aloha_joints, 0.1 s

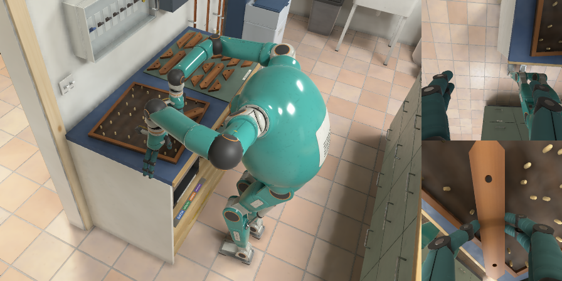R joints 100 28 -75 93 84 -88 118, 435 44 68, -1 -2 -100, 86 -52 0, 38, tips 0 -28 145, 12 28 146, -12 28 146. L joints 73 130 -52 130 -62 78 -65, 301 415 225, 0 0 -100, 0 -100 0, 126, tips 0 75 145, 12 -74 147, -12 -74 147. Torso joints 432. Base. Camera -177 1136 1209, 26 -65 -71, -90 -43 6
[1.279, 2.260, -0.904, 2.275, -1.089, 1.357, -1.128, 1.00, 0.000, 0.075, 0.145, 0.012, -0.074, 0.147, -0.012, -0.074, 0.147, 1.753, 0.487, -1.312, 1.631, 1.458, -1.541, 2.055, 0.30, 0.000, -0.028, 0.145, 0.012, 0.028, 0.146, -0.012, 0.028, 0.146, 0.432, 0.000, 0.000, 0.000]

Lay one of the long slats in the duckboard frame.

[1.279, 2.260, -0.906, 2.275, -1.088, 1.355, -1.129, 1.00, 0.000, 0.075, 0.145, 0.012, -0.074, 0.147, -0.012, -0.074, 0.147, 1.800, 0.303, -1.313, 1.387, 1.450, -1.533, 2.075, 0.19, 0.000, -0.010, 0.139, 0.012, 0.013, 0.142, -0.012, 0.013, 0.142, 0.432, 0.000, 0.000, 0.000]
